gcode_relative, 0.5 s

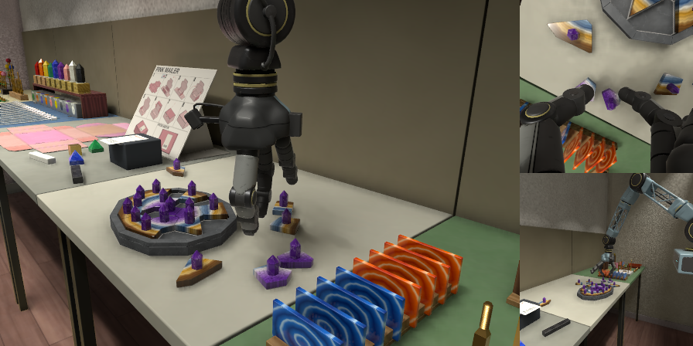R 662 -222 939, 4 3 -100, 85 53 4, 35, tips 0 -30 176, 30 124 157, 0 28 178, -30 125 157. Base. Camera 278 -646 1171, 65 70 -29, 74 -68 1

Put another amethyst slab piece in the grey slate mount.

G91 G1 X-10.7 Y-40.9 Z-18.9 A0.0 B0.0 C0.0 S35.5
